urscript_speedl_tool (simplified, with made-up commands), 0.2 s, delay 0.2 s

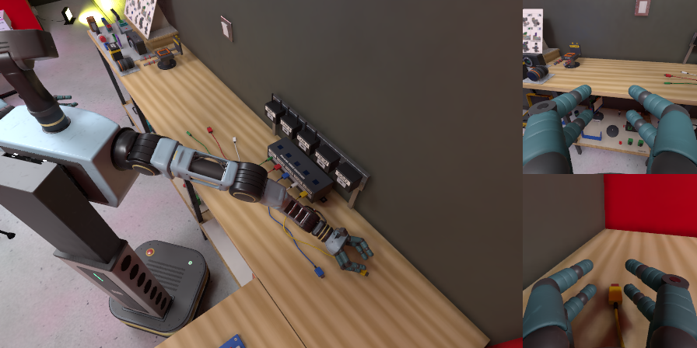R 327 949 381, 79 21 -58, -59 0 -81, 38, tips 19 -28 131, 19 27 130, -19 26 131, -19 -26 131. L -798 816 1011, 72 21 67, 68 0 -73, 44, tips 19 30 131, 19 -30 131, -19 -30 131, -19 30 131. Base. Camera 1852, 0 79 62, 100 0 0

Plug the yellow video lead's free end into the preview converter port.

right: speedl(in_tool([-0.014, 0.003, -0.002, 0.00, 0.00, 0.00]), a=5)
right: rq_move(188)
right: set_thumb([0.000, -0.057, 0.023])
right: set_index([0.000, 0.087, 0.037])
right: set_middle([0.000, 0.094, 0.037])
right: set_ring([0.000, -0.095, 0.039])
left: speedl(in_tool([-0.002, -0.005, -0.003, 0.00, 0.00, 0.00]), a=5)
left: rq_move(153)
left: set_thumb([0.000, 0.000, 0.000])
left: set_index([0.000, 0.000, 0.000])
left: set_middle([0.000, 0.000, 0.000])
left: set_ring([0.000, 0.000, 0.000])
set_base([0.000, 0.000, 0.00])
